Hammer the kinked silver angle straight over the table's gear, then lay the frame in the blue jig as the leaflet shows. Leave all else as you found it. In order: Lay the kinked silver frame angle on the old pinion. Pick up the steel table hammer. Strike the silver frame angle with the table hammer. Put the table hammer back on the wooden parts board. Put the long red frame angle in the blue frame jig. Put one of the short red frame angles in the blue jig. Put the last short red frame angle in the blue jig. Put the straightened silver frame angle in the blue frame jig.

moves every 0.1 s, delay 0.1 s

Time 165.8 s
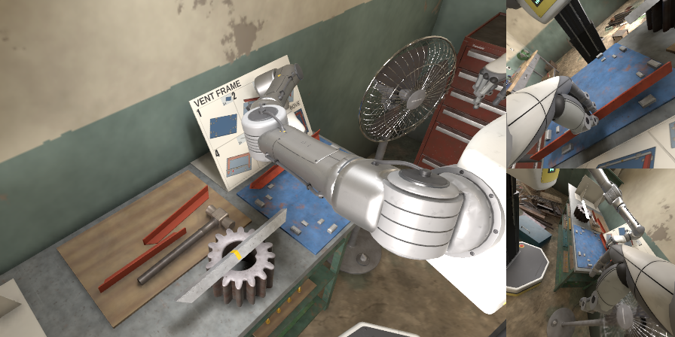C543 R667643472500600500403500477031t513518634i516583636m507547580r489544571e748580416 L529694475500600500429500571000t517458634i525443635m507444635r489454560e508625411

L502500498t500480492
L501505498t499480492
L500509498t499480492
L500509498t499479492
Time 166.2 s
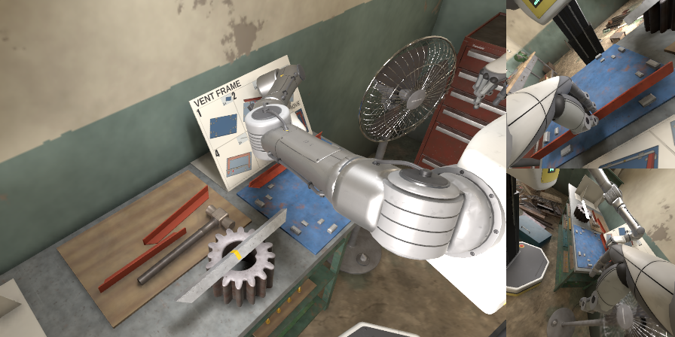C543 R667643472500600500403500477031t513518634i516583636m507547580r489544571e748580416 L530695475499600499431500572000t517458634i525444635m507444635r489454560e510625413

L500508498t499479492
L499506499t499479492
L499505499t499479491
L499504500t499479491
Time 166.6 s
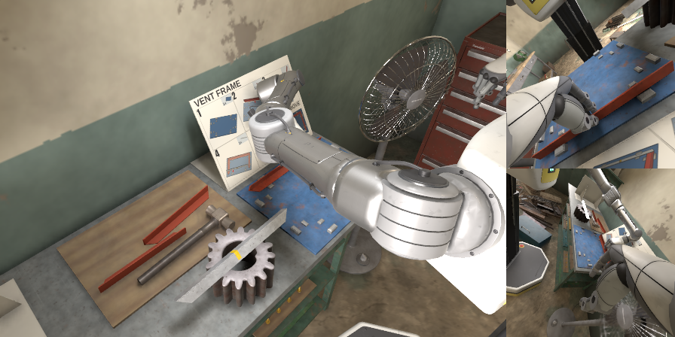C543 R667643472500600500403500477031t513518634i516583636m507547580r489544571e748580416 L530700475500600499431500572000t517458634i525444635m507444635r489454560e512627413

L499503499t499479491
Lt499479491
Lt499479491
Lt499479491
